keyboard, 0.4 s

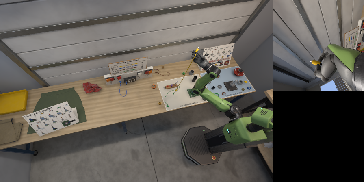R 426 796 737, -66 -74 15, -38 50 78, 2, tips 19 34 106, 18 58 107, 6 46 62, -10 43 56. Base. Camera 1600, 0 89 46, 100 0 0

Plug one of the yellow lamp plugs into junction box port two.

> x2
